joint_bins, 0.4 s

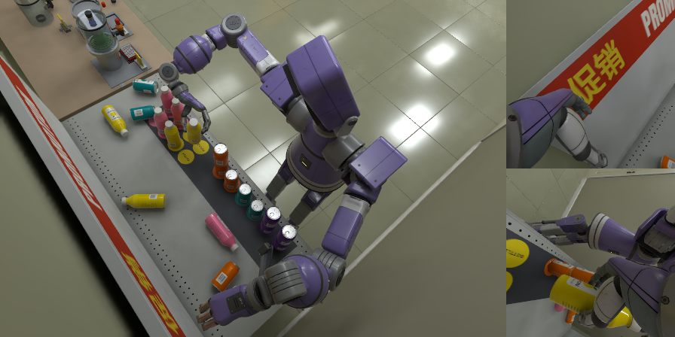R joints 71 103 -77 100 -24 84 -1, 289 -361 210, 60 63 -50, -77 63 -12, 47, tips 15 16 124, 21 78 125, 4 78 126, -13 78 122. L joints 85 23 -18 84 42 -104 3, 578 197 400, 15 -1 -99, -93 33 -15, 77, tips 15 -1 125, 21 -93 125, 4 -92 125, -13 -93 121. Torso joints 531. Base. Camera 572 218 1214, -32 -28 -90, -77 64 7

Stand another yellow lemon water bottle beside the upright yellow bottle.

119 141 88 119 165 117 83 86 128 128 128 128 128 128 128 128 128 128 128 128 128 128 128 128 128 128 128 204 128 128 128 128 128 128 128 128 128 128 128 128 128 128 128 128
